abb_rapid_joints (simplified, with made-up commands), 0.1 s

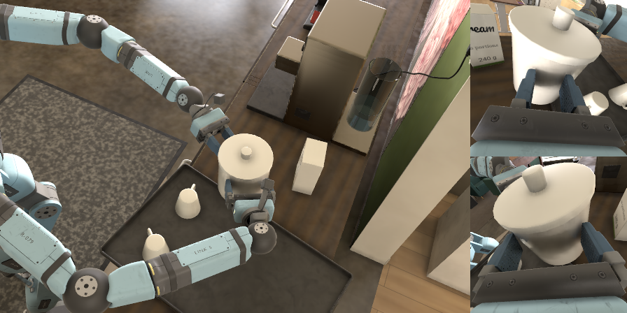R joints 80 59 -80 64 -19 73 -84, 718 -464 145, 22 95 -24, 97 -23 -5, 94. L joints 81 -11 -84 52 -65 15 -33, 709 -321 142, 30 -93 -20, -94 -32 6, 40. Torso joints 520. Camera 343 -1045 1225, 28 51 -81, 93 -35 10
T_ROB_R: MoveAbsJ [80.0,59.2,-80.5,63.6,-18.9,73.2,-84.3], v10, fine, tool0;
T_ROB_R: g_MoveTo 94.0;
T_ROB_L: MoveAbsJ [81.3,-10.8,-83.9,52.4,-65.4,15.4,-33.5], v10, fine, tool0;
T_ROB_L: g_MoveTo 40.5;
Set_torso [519.7];

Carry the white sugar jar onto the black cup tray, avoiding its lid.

T_ROB_R: MoveAbsJ [80.4,63.0,-81.6,65.4,-17.4,77.5,-86.1], v300, fine, tool0;
T_ROB_L: MoveAbsJ [84.6,-15.2,-90.0,51.9,-66.8,10.8,-25.4], v400, fine, tool0;
T_ROB_L: g_MoveTo 39.9;
